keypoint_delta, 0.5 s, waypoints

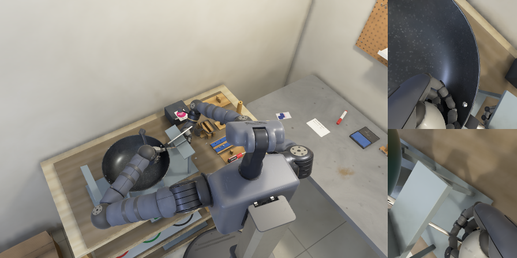R -17 1379 971, 12 39 -91, -66 72 22, 0, tips 18 42 105, 19 56 107, 7 45 63, -11 43 56, -22 42 51. L -129 1313 901, 66 53 53, 69 -71 -15, 0, tips 17 -36 105, 19 -54 108, 6 -44 65, -10 -42 58, -22 -41 53. Base. Camera 1478, 1 78 62, 100 -2 0

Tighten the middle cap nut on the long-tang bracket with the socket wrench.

R506494499486516505485514508t504523484i509470468r501499500l500500500 L498497506502496500514508472t501504500i500496500m500500500r500500500l501501501 B500500500
